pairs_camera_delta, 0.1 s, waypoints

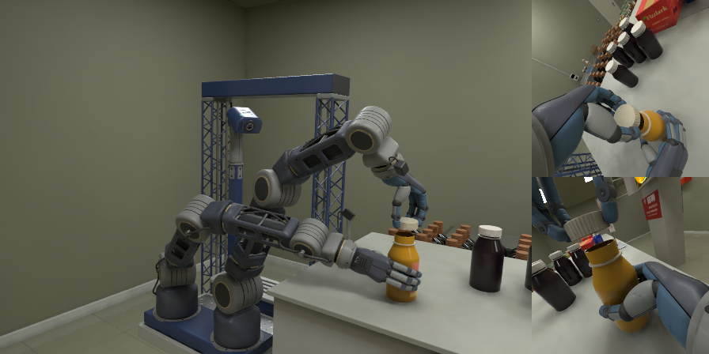R 301 201 830, 90 31 31, 29 13 -95, 49, tips 13 9 104, 17 70 105, 3 72 105, -11 74 102. L 297 93 809, -2 99 13, -91 3 -40, 41, tips 13 -11 105, 18 -64 106, 3 -65 105, -10 -58 102. Camera 1794, 2 -99 -13

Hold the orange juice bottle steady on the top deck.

R: position x=+0 y=+1 z=+0 rotation rx=+0.1 ry=-0.1 rz=+0.1 grip=-14 thumb thumb_x=+2 thumb_y=+30 thumb_z=-7 index index_x=+0 index_y=-18 index_z=-3 middle middle_x=+1 middle_y=-11 middle_z=-2 ring ring_x=+0 ring_y=-5 ring_z=+0 | L: position x=+0 y=+0 z=+0 rotation rx=-0.2 ry=+0.4 rz=+0.2 grip=-14 thumb thumb_x=+0 thumb_y=-5 thumb_z=+0 index index_x=+0 index_y=+2 index_z=+0 middle middle_x=+0 middle_y=+2 middle_z=+0 ring ring_x=+0 ring_y=+0 ring_z=+0
